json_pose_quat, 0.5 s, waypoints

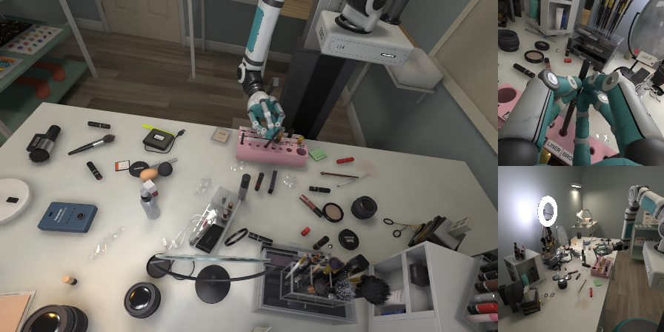R 502 -272 156, 91 38 -18, 20 -78 -59, 7, tips 0 -13 145, 13 -2 145, 5 6 143, -6 12 144, -12 -6 145. Base. Camera 1022 -392 661, -60 8 -80, -5 99 14
{"arm": {"position": [0.502, -0.272, 0.156], "rotation": [0.318, -0.763, 0.097, -0.555], "gripper": 0.007, "thumb": [0.000, -0.013, 0.145], "index": [0.013, -0.002, 0.145], "middle": [0.005, 0.006, 0.143], "ring": [-0.006, 0.012, 0.144], "little": [-0.012, -0.006, 0.145]}, "base": [0.000, 0.000, 0.000]}

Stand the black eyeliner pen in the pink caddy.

{"arm": {"position": [0.486, -0.278, 0.152], "gripper": 0.000, "thumb": [0.000, -0.009, 0.143], "index": [0.006, -0.002, 0.141], "middle": [0.004, 0.005, 0.141], "ring": [-0.004, 0.005, 0.141], "little": [-0.005, -0.001, 0.140]}}
